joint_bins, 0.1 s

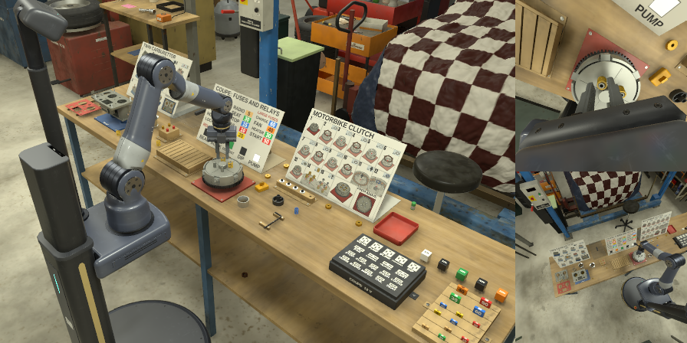R joints -2 34 87 0 59 -42, 509 17 114, -1 0 -100, 70 -71 0, 25. Torso joints 528. Base. Camera -565 -1216 1099, 60 58 -55, 70 -72 0

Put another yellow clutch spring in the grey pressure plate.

118 127 127 128 130 145 65 128 128 128 128
